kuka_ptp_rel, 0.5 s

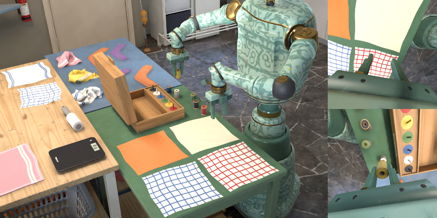R joints 35 64 -37 123 109 -121 -3, 370 -327 963, 2 0 -100, 100 1 2, 29. L joints 79 37 -87 110 111 -108 18, 419 142 969, -1 0 -100, -100 -1 1, 51. Torso joints 382. Base. Camera 1296 1447 1966, -36 -77 -52, -89 45 -5

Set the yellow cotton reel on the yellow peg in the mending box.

R: PTP_REL {A1 14.64, A2 -17.73, A3 -10.11, A4 -14.81, A5 0.62, A6 -9.12, A7 7.08}
R: GRIP(21.1)
